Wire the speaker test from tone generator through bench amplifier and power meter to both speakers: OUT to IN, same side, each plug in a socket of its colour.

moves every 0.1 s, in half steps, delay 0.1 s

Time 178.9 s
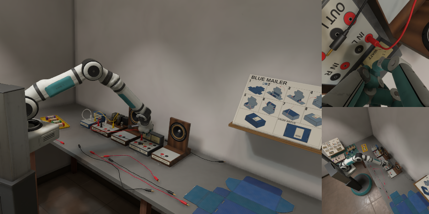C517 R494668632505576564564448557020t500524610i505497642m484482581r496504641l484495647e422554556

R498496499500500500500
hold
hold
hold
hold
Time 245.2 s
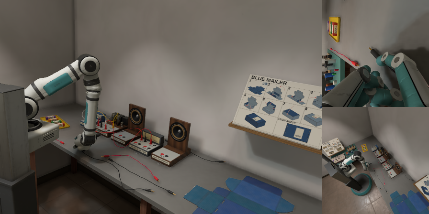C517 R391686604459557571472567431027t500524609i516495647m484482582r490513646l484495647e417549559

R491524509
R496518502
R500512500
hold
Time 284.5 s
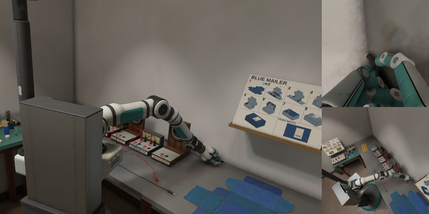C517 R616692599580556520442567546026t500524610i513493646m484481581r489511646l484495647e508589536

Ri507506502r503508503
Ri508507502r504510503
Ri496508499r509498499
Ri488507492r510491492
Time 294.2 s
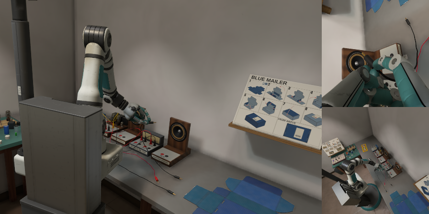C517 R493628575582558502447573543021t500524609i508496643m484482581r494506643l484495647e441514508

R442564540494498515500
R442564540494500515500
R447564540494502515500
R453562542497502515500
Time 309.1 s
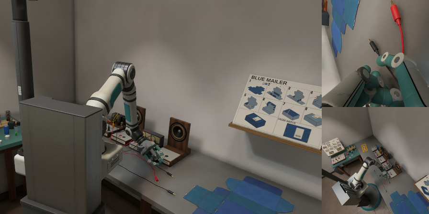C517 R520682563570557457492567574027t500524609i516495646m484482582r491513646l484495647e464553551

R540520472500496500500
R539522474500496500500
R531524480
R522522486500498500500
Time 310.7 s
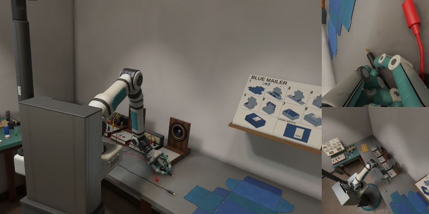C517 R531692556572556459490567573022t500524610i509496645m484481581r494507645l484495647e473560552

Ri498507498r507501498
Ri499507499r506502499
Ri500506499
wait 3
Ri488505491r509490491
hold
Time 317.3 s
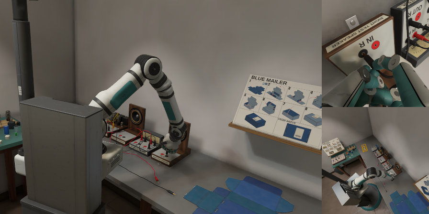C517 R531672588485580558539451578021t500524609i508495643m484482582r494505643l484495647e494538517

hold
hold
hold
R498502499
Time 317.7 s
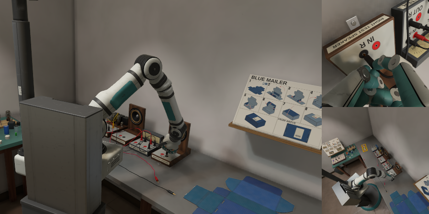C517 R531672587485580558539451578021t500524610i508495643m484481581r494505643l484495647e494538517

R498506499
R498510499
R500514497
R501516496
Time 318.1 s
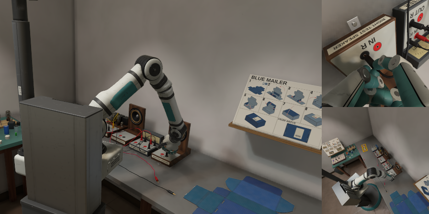C517 R531674587485580558539451578021t500524609i508496643m484482582r494506643l484495647e495539517

R499518494
R499520494
R499520494
R499524494
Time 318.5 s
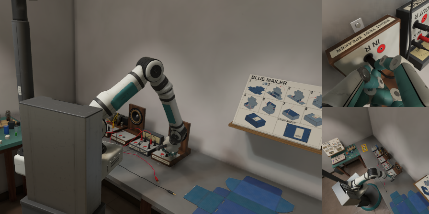C517 R532676587485580558539451578022t500524609i510498644m484482581r496508644l484495647e496541518

R499528494
R498528496
R497528498
hold
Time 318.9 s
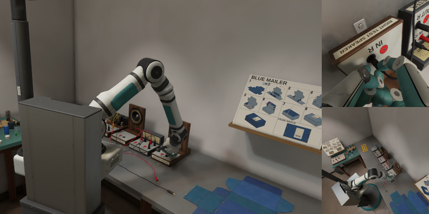C517 R532677585485579559539450577024t500524609i513503644m484482582r499512644l484495647e498542518

R497526500
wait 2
R496522502
R495518504
R495510507
R494504508
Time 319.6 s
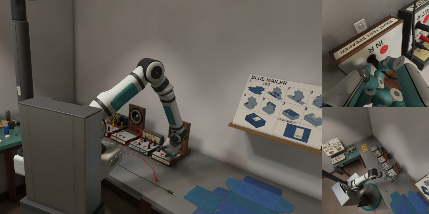C517 R532677586485579559539450577024t500524610i513502644m484481581r499512644l484495647e497541518

R494498508
R495494507
R498494503
R497496500i490507493r509492493
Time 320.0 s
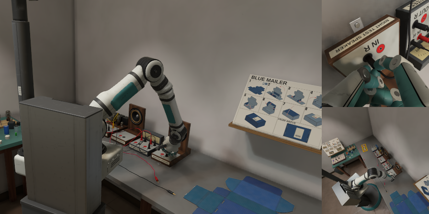C517 R531676587485580558539451578021t500524609i508497643m484482582r494506643l484495647e496540518

hold
hold
Ri505498500r497505500
Ri506498501r496505501
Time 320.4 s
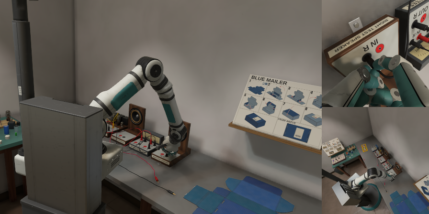C517 R531676587485580558539451578021t500524609i508496643m484482581r494506643l484495647e496540518

Ri506498500r496505500
Ri506498500r496505500
Ri504499501r497505502
Ri502500503r499503503
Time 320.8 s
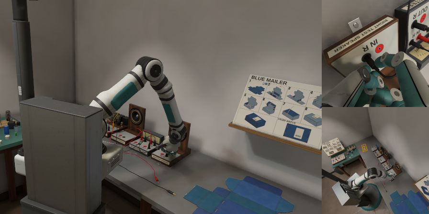C517 R531676587485580558539451578026t500524609i514494643m484482582r490511643l484495647e496540518

Ri499501502r501501502
Ri499502502r502500502
Rr502499501
Ri500501501
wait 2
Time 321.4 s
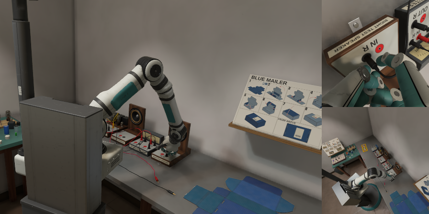C517 R531676587485580558539451578027t500524609i515495647m484482581r490513647l484495647e496540518

R501494491
R501488481499502502500
R499480470497508508500
R494474461493512513500
R483474458492518519500
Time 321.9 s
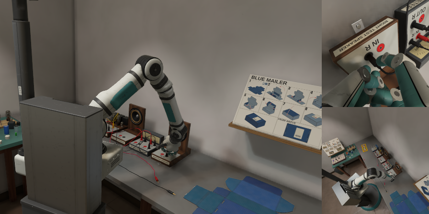C517 R531673584484580557542453578027t500524609i515495647m484482582r491513647l484495647e495538515

R475474463489522522500
R469476468488524523500
R468478472487526525500
R466480476487526525500
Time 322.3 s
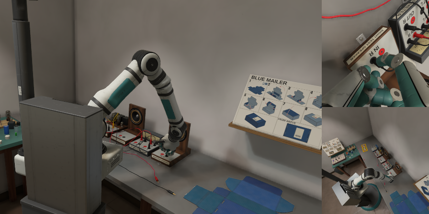C517 R526668575480582554563469571027t500524610i515495647m484481581r491513647l484495647e490531510

R465480477487526525500
R465482480487526525500
R466484483487526525500
R464486489487526525500
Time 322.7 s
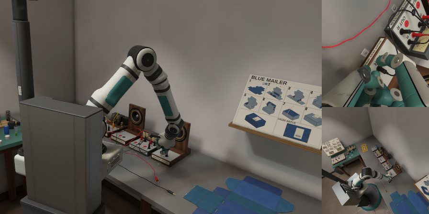C517 R519664571476583550578486561026t500524609i515495647m484482582r491513647l484495647e487528508

R463486493489526526500
R462488498489526526500
R463490500488526523500
R461492506488526523500
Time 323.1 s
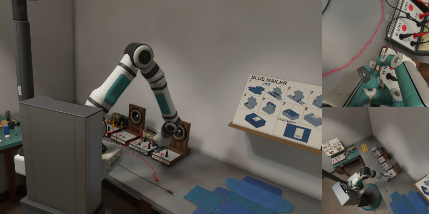C517 R511662570470582548590508544027t500524609i515495647m484482581r491513647l484495647e484525507

R461492509489526526500
R462494512489526526500
R460496515487526525500
R458496517487526525500
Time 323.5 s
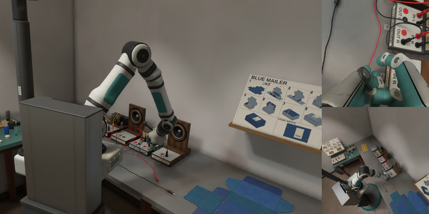C517 R503660572464580547593528524026t500524609i515495647m484482582r491513647l484495647e482524508

R460496518489526526500
R460498521490526525500
R460498521488526523500
R460498521487526525500
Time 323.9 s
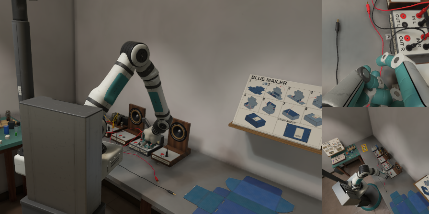C517 R494660576458577548589546502027t500524609i515495647m484482581r491513647l484495647e480525511

R460498521489526526500
R460498521490526525500
R460500521490526525500
R462502519487526525500
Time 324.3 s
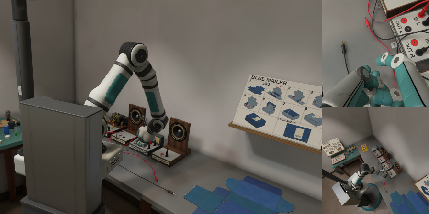C517 R485660582454574549577561480026t500524609i515495647m484482582r491513647l484495647e478525514

R464506519487526525500
R464508519490526525500
R466510517490526525500
R470512515489526526500
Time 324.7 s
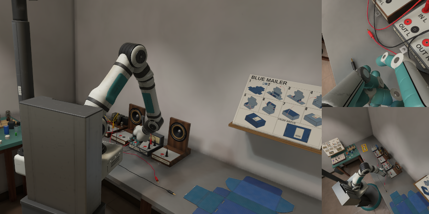C517 R477661586450569552558571461027t500524609i515495647m484482582r491513647l484495647e477527518

R471516516487526525500
R474520516488526523500
R477524515490526525500
R479530512489526526500
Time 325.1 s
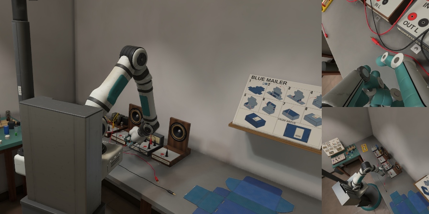C517 R470665591448564556532576443026t500524609i515495647m484482581r491513647l484495647e478532525

R482534512487526525500
R483536510488526523500
R484538508488526523500
R487538508488526523500
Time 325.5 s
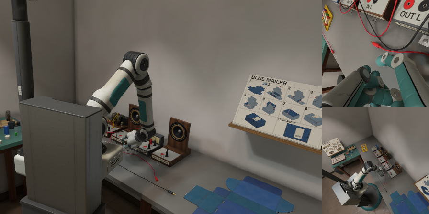C517 R466672594448560560508574433026t500524609i515495647m484482582r491513647l484495647e480537530

R487536508489524522500
R491526506493518517500
R493516503495512511500
R497508500
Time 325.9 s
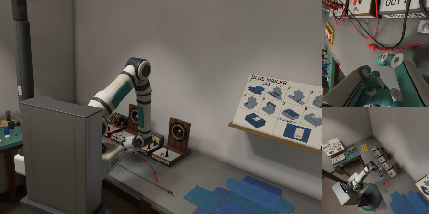C517 R463680596449557565483567428027t500524610i515495647m484481581r491513647l484495647e482546537

hold
hold
hold
hold
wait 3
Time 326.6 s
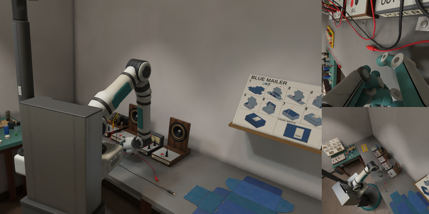C517 R463681596449557565482567428027t500524609i515495647m484482581r491513647l484495647e482546537

R495500504
R489506512
R480512525
R471516533
R468520538
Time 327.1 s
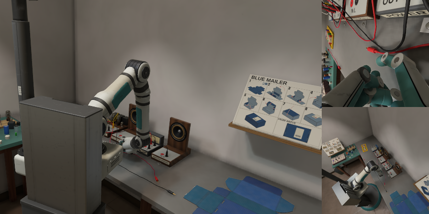C517 R460683600449557565482567428026t500524609i515495647m484482582r491513647l484495647e479549541

R469522537
R475522529502498501500
R483522520
R490522510
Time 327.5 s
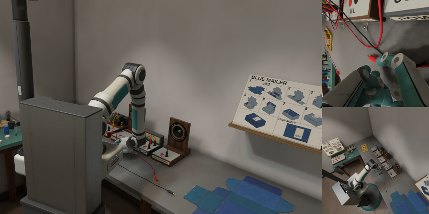C517 R454688608448556564482567428027t500524609i515495647m484482581r491513647l484495647e476554547

R495518504
R498512499
R498510499
Rr501502500
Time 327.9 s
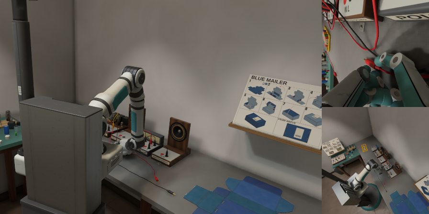C517 R453691609448556565482567428026t500524609i513493646m484482582r490512647l484495647e476557549

Rr502505500
Rr504508501
R498504499r505510502
Rr505511503
Rr505512504
Ri488508492r503506502
Rr510492494
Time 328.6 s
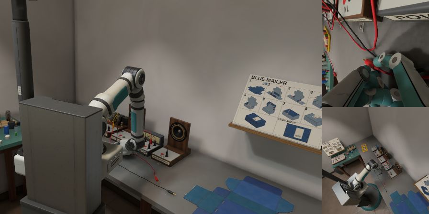C517 R453692609448556565482567428026t500524610i511492645m484481581r489511646l484495647e476557549

Ri488507492r511491492
Ri489506491
Ri489507491
hold
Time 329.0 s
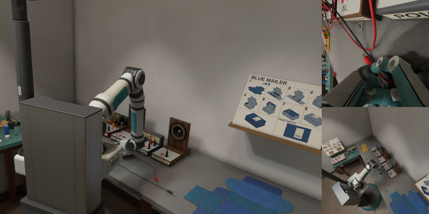C517 R453692609448556565482567428024t500524609i503497640m484482582r491507644l484494647e476558549

Ri490508491l501501500
Rl502502499
hold
Rl502503499
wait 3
Ri489506491r511491492l500499500
Rl501498499
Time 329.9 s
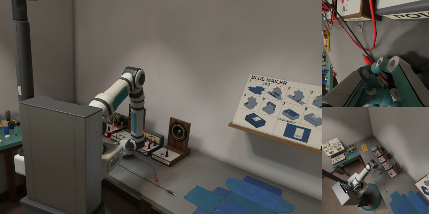C517 R453692609448556565482567428024t500524609i503497640m484482582r491508644l484496647e476558549

hold
Rr511492492
hold
Rl502501499
hold
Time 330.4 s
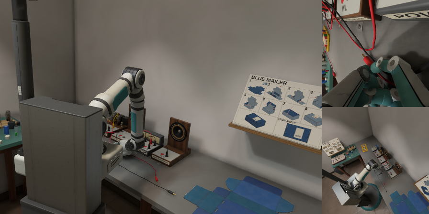C517 R453692609448556565482567428024t500524609i503497640m484482581r491507644l484494646e476558549

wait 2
R501490498501500498500
R500478497502500497500
R499462494505496493500
R498450489507492487500
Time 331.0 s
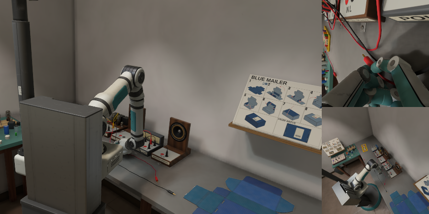C517 R453690609449556565484568428024t500524609i503497640m484482582r491507644l485494646e475556548

R494444484508488481500
R491446479512484477500
R492452477513482472500
R491458474513482472500
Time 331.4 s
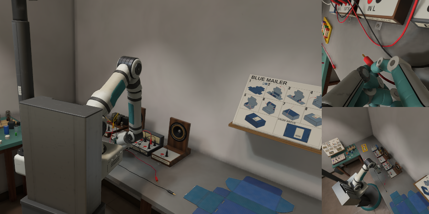C517 R451677605452560564505575434024t500524609i503497640m484482582r491507644l485494646e470541540

R493462475513480472500
R495464477512480469500
R500466480512480469500
R503466485511480471500
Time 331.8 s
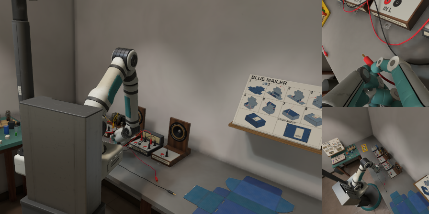C517 R450671601456564563528577442024t500524609i503497640m484482582r491507644l485494646e466534535

R510470490511482471500
R516472492512482469500
R519474494512482469500
R524474497511482471500
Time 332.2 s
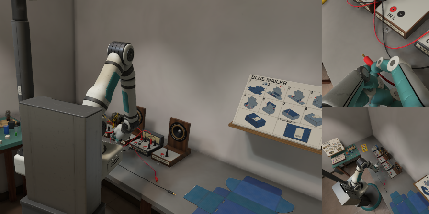C517 R453664599463568564555571456024t500524610i503497640m484481581r491507644l485494646e462526526

R529478501511482471500
R534480504512484469500
R536482508510484468500
R536482508509484467500
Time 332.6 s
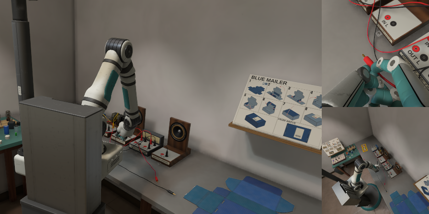C517 R459660600470570565573561468024t500524609i503497640m484482582r491507644l485494646e461523522

R539482511509484467500
R542482510508484469500
R542482510508482469500
R542482510508482469500
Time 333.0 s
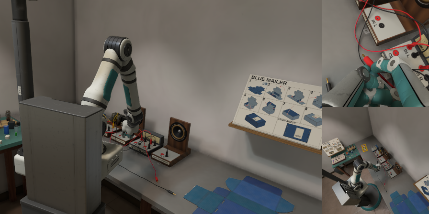C517 R469656603480572566590540484024t500524610i503497640m484481581r491507644l485494646e461521519

R542484510506484467500
R541484512506484467500
R541482512506482467500
R543482511504482466500
